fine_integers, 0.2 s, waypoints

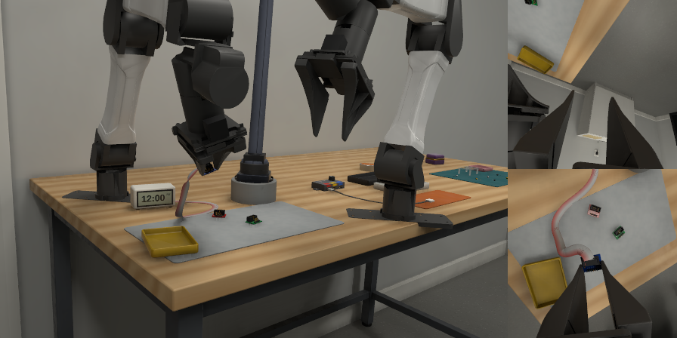R 249 -49 116, -35 14 -93, -49 82 31, 24. L 255 148 184, 43 -27 -86, 46 89 -4, 46. Camera 973 111 252, -98 -11 -18, -12 99 4
24927,-4881,11595,8040,-27033,-3383,2371,25474,14752,18359,6124,25575,-2249,4599

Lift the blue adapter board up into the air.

25269,-5382,12037,6119,-27164,-3891,1371,25088,12871,18441,6622,24830,-2542,4083
